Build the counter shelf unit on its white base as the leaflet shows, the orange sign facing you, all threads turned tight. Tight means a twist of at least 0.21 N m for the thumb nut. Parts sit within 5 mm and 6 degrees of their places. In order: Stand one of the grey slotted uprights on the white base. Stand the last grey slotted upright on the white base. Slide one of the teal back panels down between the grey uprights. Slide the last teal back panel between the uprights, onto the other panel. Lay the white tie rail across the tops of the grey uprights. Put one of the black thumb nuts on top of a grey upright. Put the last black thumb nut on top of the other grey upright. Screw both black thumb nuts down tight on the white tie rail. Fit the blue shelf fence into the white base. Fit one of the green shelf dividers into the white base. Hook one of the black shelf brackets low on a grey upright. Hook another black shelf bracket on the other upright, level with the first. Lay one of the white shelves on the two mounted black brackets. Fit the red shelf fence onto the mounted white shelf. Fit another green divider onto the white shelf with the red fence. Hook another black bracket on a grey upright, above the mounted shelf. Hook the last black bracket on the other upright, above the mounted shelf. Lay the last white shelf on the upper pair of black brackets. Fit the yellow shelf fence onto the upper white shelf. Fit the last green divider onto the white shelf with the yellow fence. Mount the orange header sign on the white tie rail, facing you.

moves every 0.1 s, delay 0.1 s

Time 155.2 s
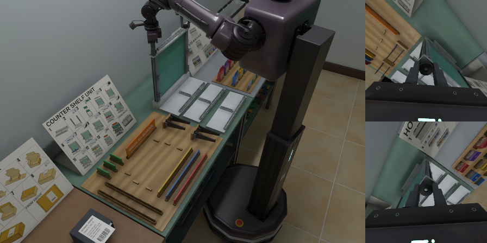C544 R501699647500600500598500517027e570619618 L461699578500600500486500599028e485599510

R502498498500500500510 L502498498500500500510
L502498498500500500509
hold
hold
hold
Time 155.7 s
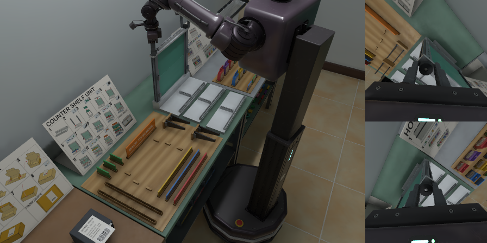C544 R501698647501600500598499517032e569619617 L461698578500600500486500599038e485599510

hold
R504501498500498501500 L501500499500498500500
R504501498500488500500 L501500499500488500500
R503500498500475500500 L501499499500475500500
R502499498500461500500 L501499499500460500500
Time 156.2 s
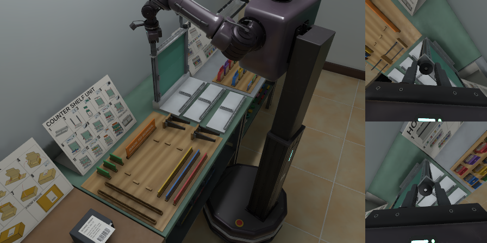C544 R501698647500600499593500536037e569618618 L462698578500600500467500594037e484601509

R503499498501449500500e497492495 L501500499500449500500
R503499498501444501500 L501500498500444500500
R503499499500443500500 L501499498500443501500
R503500498500443500500 L502499499500443501500
R502499498500443500500 L502499500500443500500e498511504
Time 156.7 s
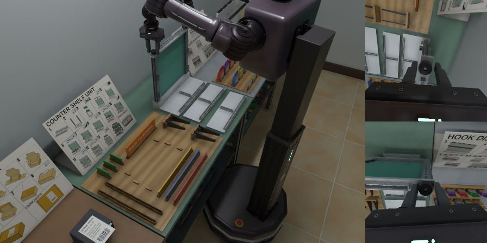C544 R501698647500600500516500599037e570612617 L461698578500600500402500519037e480608507

R503500499500444500500e496499495 L501500499500443500500
R502499499500443500500e495504496 L501499499500443500500e501503505
R503500499501443500500e495506497 L502499499500443500500e502500505
R503499499501443500500e495505497 L502498499500443500500e502500505
R503499499500443500500e495505497 L502500499500443500500e502502505
